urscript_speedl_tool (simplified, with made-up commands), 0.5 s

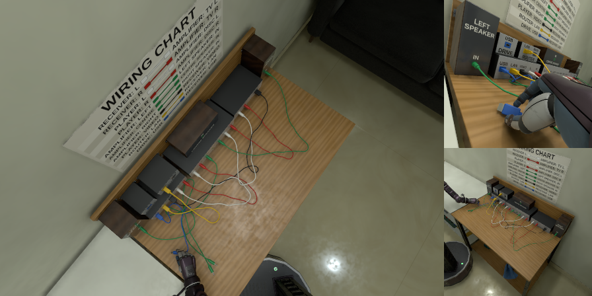R -188 1223 -155, -49 78 38, 2 -42 91, 7, tips 15 28 105, 13 58 107, 5 37 57, -8 35 51, -18 34 46. Base. Camera 1240, 0 97 24, 100 0 0

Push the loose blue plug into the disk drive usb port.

speedl(in_tool([0.000, 0.000, 0.000, 0.00, 0.00, 0.00]), a=5)
rq_move(234)
set_thumb([0.000, 0.000, 0.000])
set_index([0.000, 0.002, 0.001])
set_middle([0.000, 0.000, 0.000])
set_ring([0.000, 0.000, 0.000])
set_little([0.000, 0.000, 0.000])
set_base([0.000, 0.000, 0.000])
